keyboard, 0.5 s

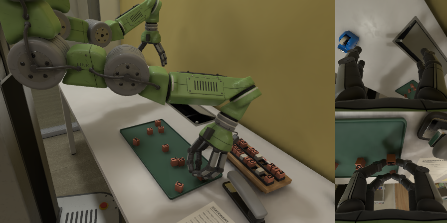R 114 464 503, -39 89 -25, 53 0 -85, 16, tips 18 -16 146, 18 16 146, -18 7 144, -18 -7 143. L -67 342 1149, 0 100 0, 95 0 -31, 126, tips 18 74 147, 18 -74 147, -18 -74 147, -18 74 147. Base. Camera 504, 3 48 88, 100 -6 0

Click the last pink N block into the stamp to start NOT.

R> d9 r44 s1 q4 x15
